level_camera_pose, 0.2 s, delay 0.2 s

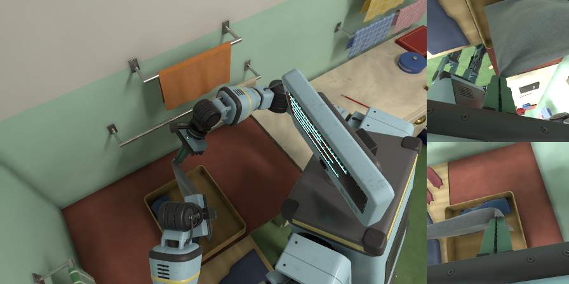R -147 914 540, -50 81 -32, -54 0 84, 2. L -31 896 329, 39 86 32, -14 -29 95, 2. Base. Camera 1220, -3 83 55, 100 3 0
R463728385450581468446500584002 L492724332539586532486471595002 B500500500

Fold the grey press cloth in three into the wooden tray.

R472732391451581468446501584000 L501728338543585530485473595000
